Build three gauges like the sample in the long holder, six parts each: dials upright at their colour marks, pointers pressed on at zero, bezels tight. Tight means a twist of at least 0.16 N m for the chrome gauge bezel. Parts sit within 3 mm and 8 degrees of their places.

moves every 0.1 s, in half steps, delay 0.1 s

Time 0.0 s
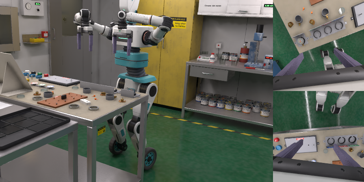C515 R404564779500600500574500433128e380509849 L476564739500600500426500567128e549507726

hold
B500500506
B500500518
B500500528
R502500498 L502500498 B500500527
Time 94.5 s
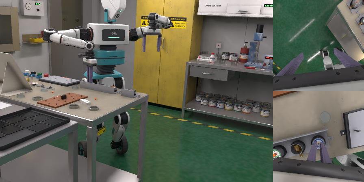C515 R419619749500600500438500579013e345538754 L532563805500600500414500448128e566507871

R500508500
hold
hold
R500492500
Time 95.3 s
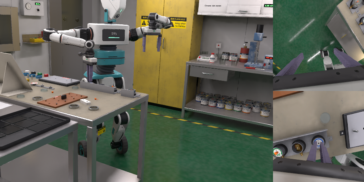C515 R419617749500600500437500578013e345537754 L533564805500600500414500448128e566507871

R469464472500468500514
R458474462500462500500
R453484457500462502500
R450492454500462502500
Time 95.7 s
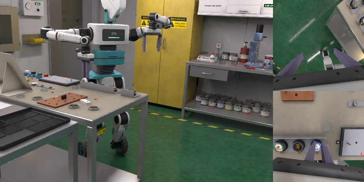C515 R411609742500600500419500559027e339535759 L532563805500600500414500448128e566507871

R450498454500462500500
R449502456500462500500
R450500454498462502500
R450500454498462502500
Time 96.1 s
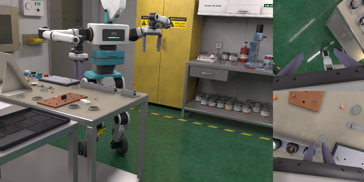C515 R400609732500600501406500534027e333536765 L532563805500600500414500448128e566507871

R450500454500462500500
R451500454500460500500
R451500454498460502500
R449500456498462502500
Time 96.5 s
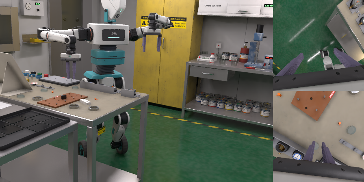C515 R389609722500600501400500504027e330537768 L532563805500600500414500448128e566507871

R449500456500462500500
R450500454500462500500
R451500454498462502500
R451504454498462502500
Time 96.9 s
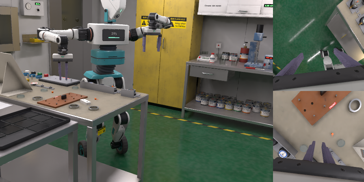C515 R378609712500600501403501476027e329537769 L532563805500600500414500448128e566507871

R451508454500462500500
R453516457500462500500
R456526461498462502500
R471536472498468502500
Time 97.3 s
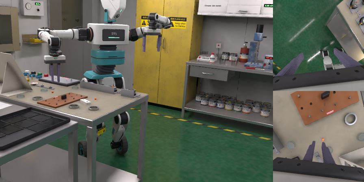C515 R368611702501600501414501449027e331537768 L532563805500600500414500448128e566507871

R484546485500474502500
R493546495500484500500
R498540498
R500526500498500500500
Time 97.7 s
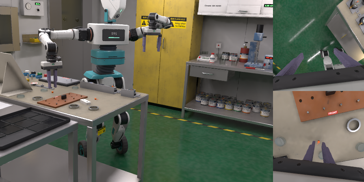C515 R365620700500600501423501436027e332538766 L533564805500600500414500448128e566507871

hold
R500502502
R500500500
hold
hold
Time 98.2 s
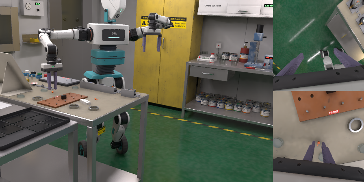C515 R365623700500600500423500436027e332539766 L533563805500600500414500448128e566507871

R500508500
R500516500
R500520498
R500518498
R500512500
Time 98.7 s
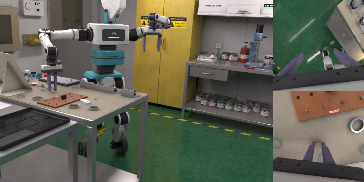C515 R364625700500600500423500436027e333539765 L532563805500600500414500448128e566507871

R500506500
hold
hold
R502500500500500500472
